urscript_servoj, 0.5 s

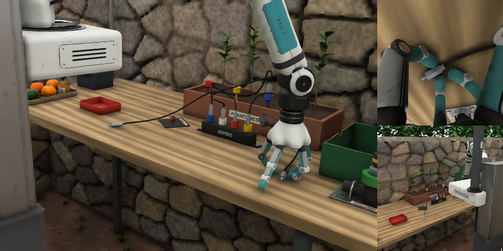R joints 29 64 88 0 28 35, 548 -273 3, -1 0 -100, 44 -90 0, 26, tips 0 -21 133, 113 -37 129, 13 17 133, -12 17 133, -112 -37 130. Torso joints 870. Base. Camera -331 -832 476, 65 69 -33, 73 -68 4
servoj([0.5091, 1.1233, 1.5322, -0.0061, 0.4877, 0.6112])
rq_move(213)
set_thumb([0.000, -0.021, 0.133])
set_index([0.113, -0.037, 0.129])
set_middle([0.013, 0.017, 0.133])
set_ring([-0.012, 0.017, 0.133])
set_little([-0.112, -0.037, 0.130])
set_torso([0.870])
set_base([0.000, 0.000, 0.0000])

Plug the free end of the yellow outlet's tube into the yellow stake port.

servoj([0.5081, 1.1331, 1.5276, -0.0035, 0.4798, 0.6092])
rq_move(224)
set_thumb([0.000, -0.016, 0.133])
set_index([0.114, -0.037, 0.128])
set_middle([0.010, 0.013, 0.133])
set_ring([-0.009, 0.013, 0.133])
set_little([-0.114, -0.036, 0.128])
set_base([0.000, 0.000, 0.0001])
